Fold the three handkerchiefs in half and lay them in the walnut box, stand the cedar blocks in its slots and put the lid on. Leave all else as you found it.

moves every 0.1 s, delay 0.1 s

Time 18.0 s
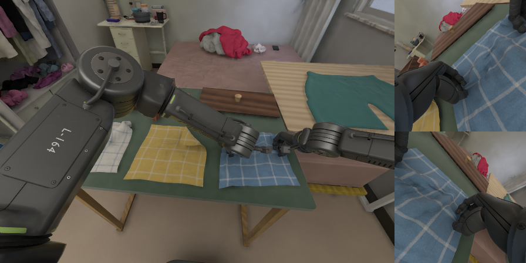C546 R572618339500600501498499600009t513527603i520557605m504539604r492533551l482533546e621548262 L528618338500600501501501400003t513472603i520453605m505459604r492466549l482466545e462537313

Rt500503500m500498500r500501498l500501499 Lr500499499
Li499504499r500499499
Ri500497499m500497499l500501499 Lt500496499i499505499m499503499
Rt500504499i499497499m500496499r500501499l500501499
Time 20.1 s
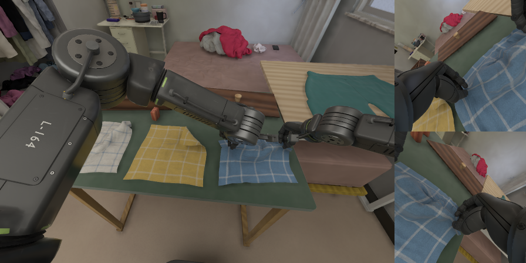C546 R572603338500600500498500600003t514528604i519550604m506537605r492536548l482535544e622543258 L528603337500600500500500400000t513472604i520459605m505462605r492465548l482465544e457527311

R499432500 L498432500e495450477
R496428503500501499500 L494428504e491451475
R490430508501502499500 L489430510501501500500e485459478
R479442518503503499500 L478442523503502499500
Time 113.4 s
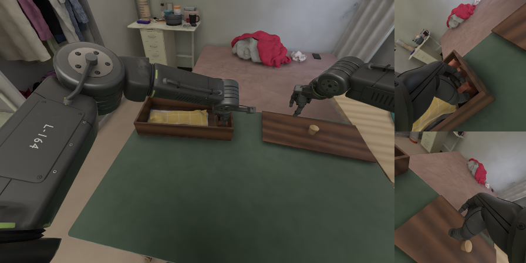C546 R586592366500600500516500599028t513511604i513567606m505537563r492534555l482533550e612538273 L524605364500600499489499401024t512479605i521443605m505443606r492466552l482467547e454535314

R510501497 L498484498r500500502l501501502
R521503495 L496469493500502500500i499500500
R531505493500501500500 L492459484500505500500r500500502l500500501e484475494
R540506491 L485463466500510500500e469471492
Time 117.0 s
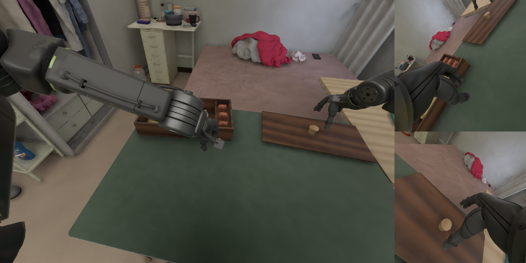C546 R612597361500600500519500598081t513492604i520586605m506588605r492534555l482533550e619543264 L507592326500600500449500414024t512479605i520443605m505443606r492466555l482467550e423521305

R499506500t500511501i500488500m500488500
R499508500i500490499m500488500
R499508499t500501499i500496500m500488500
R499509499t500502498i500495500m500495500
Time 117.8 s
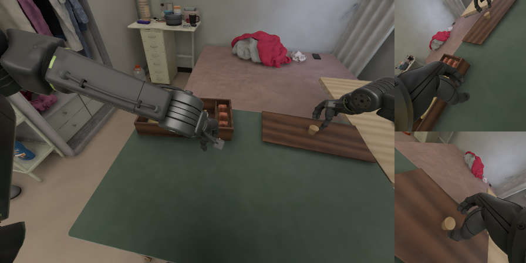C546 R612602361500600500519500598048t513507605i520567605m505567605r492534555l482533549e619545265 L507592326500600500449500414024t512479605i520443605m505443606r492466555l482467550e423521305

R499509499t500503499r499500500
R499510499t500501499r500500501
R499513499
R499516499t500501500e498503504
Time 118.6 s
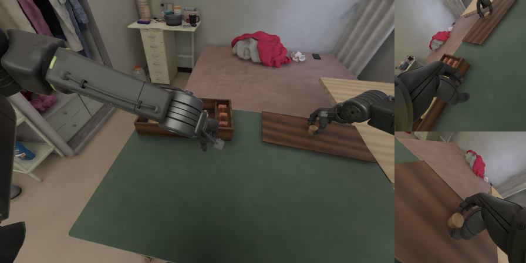C546 R611612361500600499519501598043t513512604i520567605m505567605r492534556l482533550e619548266 L507592326500600500449500414024t512479605i520443605m505443606r492466555l482467550e423521305

hold
Rt500503500i500497500m500497500
Rt500505500i500495500m500495500
Rm500495500
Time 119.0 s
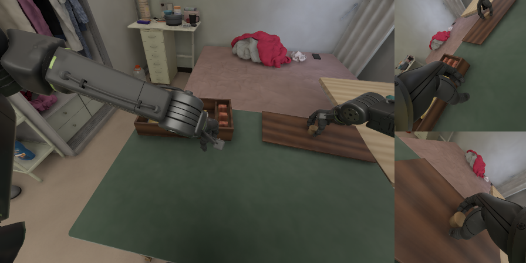C546 R611612361500600500519500598038t513514604i520565605m505564605r492534556l482533550e619548266 L507592326500600500449500414024t512479605i520443605m505443606r492466555l482467550e423521305

Rt500504500i500495500m500495500
Rt500504500i500495500m500495500
Ri500495500m500495500
Rt500503500i500495500m500495500
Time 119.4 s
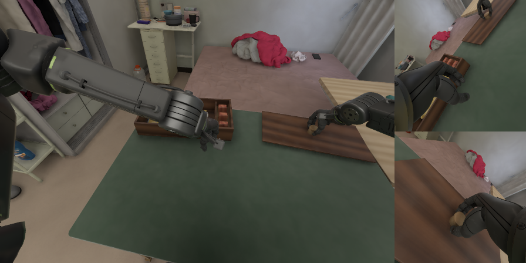C546 R611612361500600500519500598027t513519604i520558605m505558605r492534556l482533550e619548266 L507592326500600500449500414024t512479605i520443605m505443606r492466555l482467550e423521305

Rt500503500i500495500m500495500
Rt500504500i500495500m500495500
Rt500499500i500495500m500500499
Rt500506499i500498499m500496498r500500499l501500499
Rt501513497i499495498m499493497r500500497l501500498
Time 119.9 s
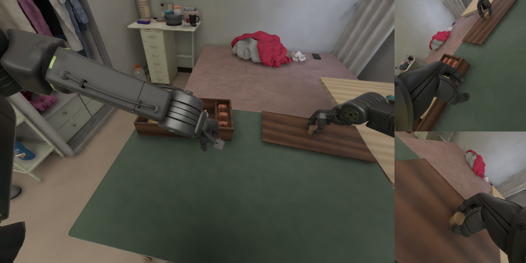C546 R611612361500600500519500598023t513519604i520554606m506555605r492534556l482533550e619548266 L507592326500600500449500414024t512479605i520443605m505443606r492466555l482467550e423521305

hold
Rl500500498
Rt501513497i499494498m500493498r500500498l500500498
Rr500500498
Rr500500498l501500498
Rt501514496r500500498
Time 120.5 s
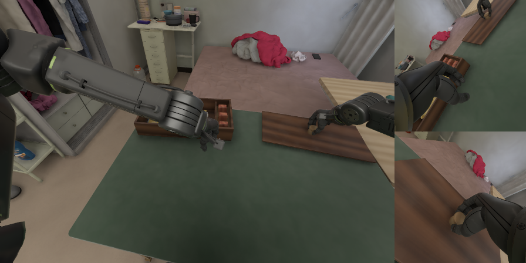C546 R611612361500600500519500598020t513521604i520554605m505554605r492533551l483533546e619548266 L507592326500600500449500414024t512479605i520443605m505443606r492466555l482467550e423521305

Ri499493498r500500498l500500498
R499497499m500493497r500500498l500500498
R499492499t501514496m500492497r500500498 L495500499
R499483499t501515496r500501498l500501499 L491500500
R499466499i499492498l500501499 L483499500
R497450499t501516496 L478499501
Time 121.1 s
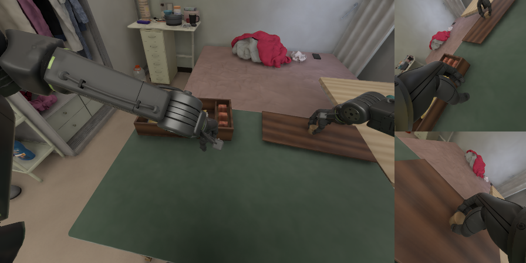C546 R611610361500600500519500598020t513522604i520554605m505554605r492534548l482534544e619547265 L505592326500600500449500414024t512479605i520443605m505443606r492466555l482467550e421521304

R491437500t501517495i499491497m500491496r500501499l500501499 L474499501
R481434501e496477501 L473499501
R463448504500499500500e491477509 L476499501
R445466507500498500500 L480499501
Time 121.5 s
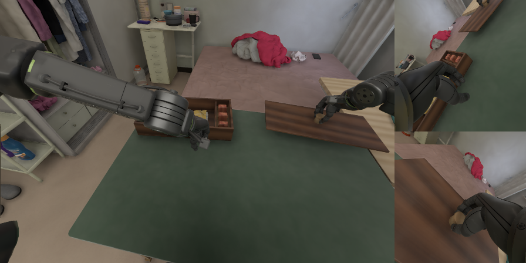C546 R609593361500600500519500598019t513522604i520554605m505554605r492535547l482535543e618541265 L498592327500600500449500414024t512479605i520443605m505443606r492466555l482467550e413522302

R431484510500497500500r499501499 L487500500
R424493511500497500500 L493500500
R421497511500497500500e474489533
R420498510500497500500e471489534
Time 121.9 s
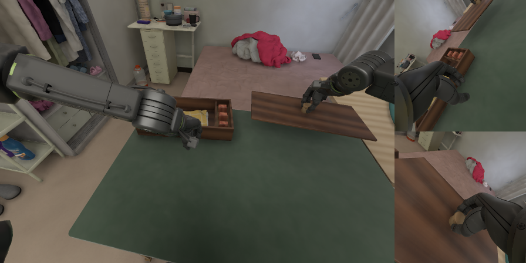C546 R589587365500600500516500599019t513522604i520554605m505554605r491536547l482535543e613537273 L495592327500600500449500414024t512479605i520443605m505443606r492466555l482467550e411523300

R420499510500496501500e467490536
R421499510501496501500e464491536
R421499510e460492536
R421499510501497500500e456493536
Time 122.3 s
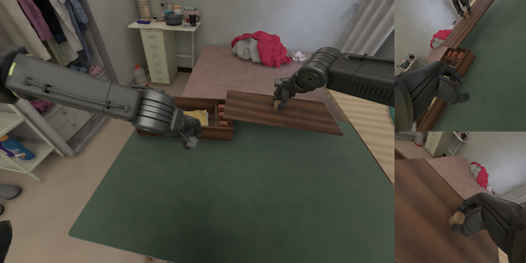C546 R565587368500600500512500599019t513522604i520554605m505554605r491536547l482535543e603534283 L494592327500600500449500414024t512479605i520443605m505443606r492466555l482467550e411523300

R421498510500497500500e452495535
R421498510500496500500e449497534
R421498510e445499532
R421499510500496500500e442501530
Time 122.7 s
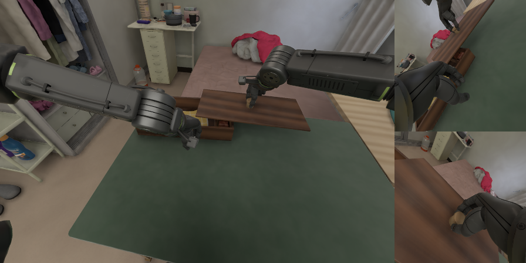C546 R541587372500600500509500600019t513522604i520554605m505554605r491536547l482535543e588532294 L495592327500600500449500414024t512479605i520443605m505443606r492466555l482467550e411523300

R421499510e438503527
R421499510501496501500e436505524
R421499510501497501500e433508520
R422499510501496501500e431511516
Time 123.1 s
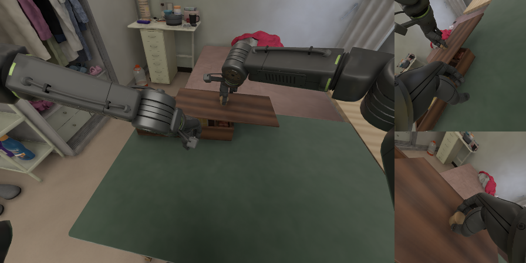C546 R518588375500600499506501600019t513522604i520554605m505554605r491536547l482535543e569533301 L495592327500600500449500414024t512479605i520443605m505443606r492466555l482467550e411523300

R426498510
R432498509501497500500e434521508
R446498506e448524504
R462498504501498500500e461524503
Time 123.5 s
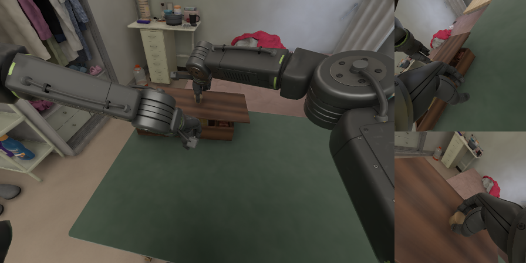C546 R495587379500600499503501600019t513522604i520554605m505554605r491536547l482535543e549538305 L495592327500600500449500414024t512479605i520443605m505443606r492466555l482467550e411523300

R479499502e476518502
Re488512501
hold
R500498499
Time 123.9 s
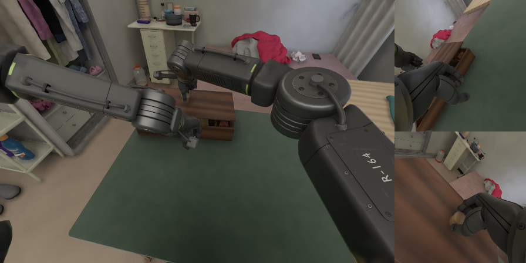C546 R487588380500600500501500600019t513522604i520554605m505554605r491536547l482535543e544542305 L495592327500600500449500414024t512479605i520443605m505443606r492466555l482467550e411523300

hold
hold
hold
hold
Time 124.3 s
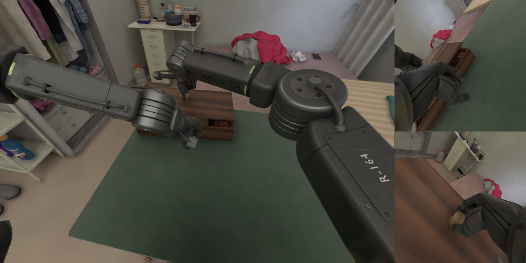C546 R487588380500600500501500600019t513522604i520554605m505554605r491536547l482535543e544542305 L495592327500600500449500414024t512479605i520443605m505443606r492466555l482467550e411523300

R502498498
R503498498 L502499499
hold
hold
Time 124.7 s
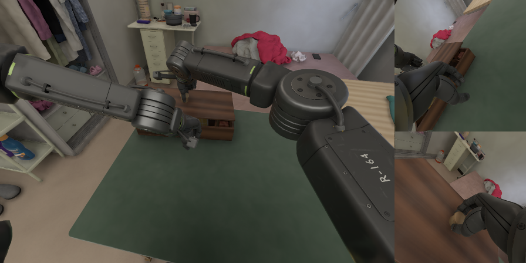C546 R488588380500600500501500600019t513522604i520554605m505554605r491536547l482535543e544542305 L495592327500600500449500414024t512479605i520443605m505443606r492466555l482467550e411523300

R502498498
hold
L501500498
hold
R501500499501500500500
R502504499503500498500
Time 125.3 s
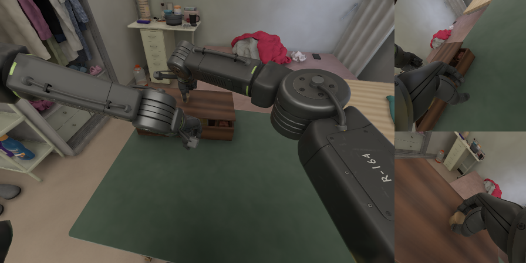C546 R488588380500600500501500600019t513522604i520554605m505554605r491536547l482535543e545542305 L495592327500600500449500414024t512479605i520443605m505443606r492466555l482467550e412523300

R503508500505499497500e504510501 L501499499
R504511500507499495500e504514502
R505511500507499496500
R504509500505500497500
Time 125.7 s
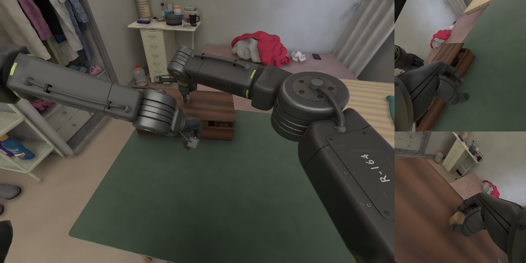C546 R489591380504600505500495600019t513522604i520554605m505554605r491536547l482535543e546545306 L495592327500600500449500414024t512479605i520443605m505443606r492466555l482467550e412523300

R503508499e502513501
R501507499
R500506499
R498504499
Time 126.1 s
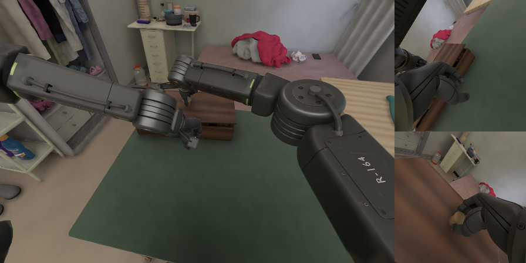C546 R489594381505600508500492600019t513522604i520554605m505554605r491536547l482535543e547548306 L495592327500600500449500414024t512479605i520443605m505443606r492466555l482467550e412523300

R495501499
R493499499
R493498499i498490497m500492497
R496499499500500501500
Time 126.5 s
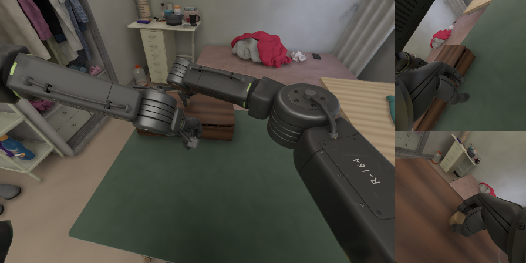C546 R488595381506600508500492600019t513522604i520554605m505554605r491536547l482535543e544549306 L495592327500600500449500414024t512479605i520443605m505443606r492466555l482467550e412523300

R497500498
R499501498500500502500
R500501497
R500500494
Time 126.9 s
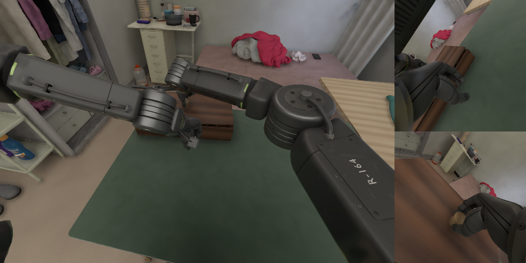C546 R487595381504600508501492600019t513522604i520554605m505555606r491536547l482535543e544550306 L495592327500600500449500414024t512479605i520443605m505443606r492466555l482467550e411523300

R500500491
R500499489
R500499490500500501500
R500500494499500501500
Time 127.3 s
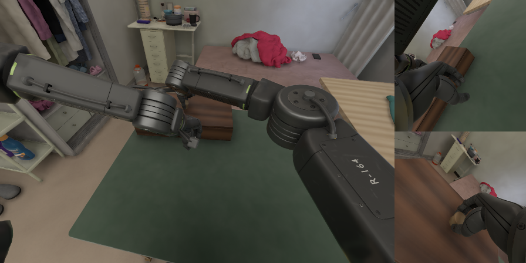C546 R487596379504600508501492600019t513522604i520554605m505555606r491536547l482535543e546549306 L495592327500600500449500414024t512479605i520443605m505443606r492466555l482467550e411523300

R500502496497500501500
R501504498496500501500
R501504499496500500500
R501502499497500500500
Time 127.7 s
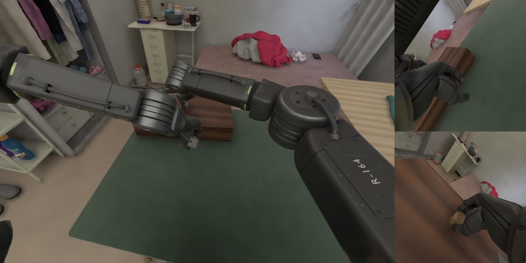C546 R487597378503600506501494600019t513523604i520554605m505555606r491536547l482535543e546550306 L495592327500600500449500414024t512479605i520443605m505443606r492466555l482467550e412523300

R501500499
hold
hold
R501500499t502514496i498491497m500492497
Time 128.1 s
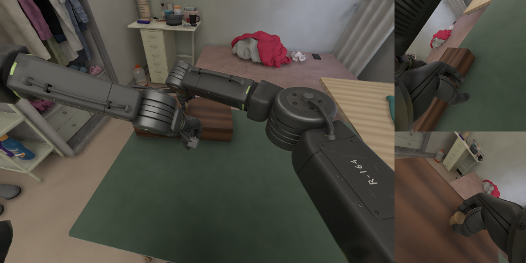C546 R487597378503600504501496600021t513521604i520555605m506555606r491536547l482535543e545551306 L495592327500600500449500414024t512479605i520443605m505443606r492466555l482467550e412523300

Rt501506499i499496499m500497499
Rt500499500i500501500m500501500
hold
Rt500499500i500502500m500502500
Rt500498500i500502500m500502500
Rt500496500i500505500m500505500
Rt500490500i500510500m500510500r500498502l500499501
Rt500492500i500510500m500510500r500498505l500498505
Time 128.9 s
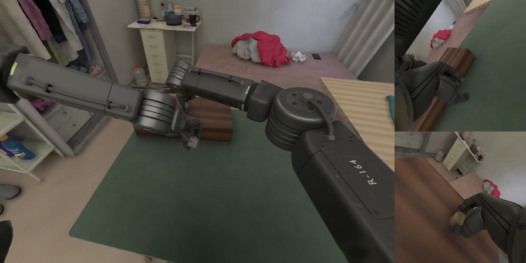C546 R487598378503600503501497600033t513516604i520561605m506562606r491535547l482535543e545551306 L495592327500600500449500414024t512479605i520443605m505443606r492466555l482467550e412523300

Rr500499504l500499503
Rr500500506
Rm500500499l501499502
Rl501499503
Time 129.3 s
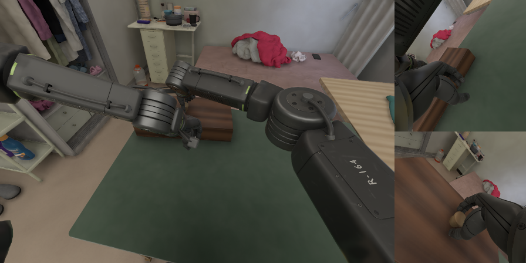C546 R487597378503600503501497600044t513511604i520568605m506568606r491534554l482533547e545551306 L495592327500600500449500414024t512479605i520443605m505443606r492466555l482467550e412523300

Rr500500502
hold
R501498499l500500501
Rl500500501
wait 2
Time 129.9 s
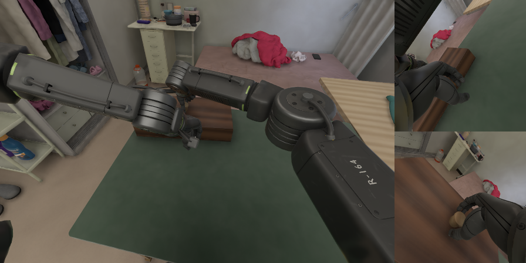C546 R487597378503600503501497600044t513511604i520568605m506568605r491534556l482532550e545551306 L495592327500600500449500414024t512479605i520443605m505443606r492466555l482467550e412523300

R501494499
R501487498
R500473494
R500459488t500499500i500502500m500502500
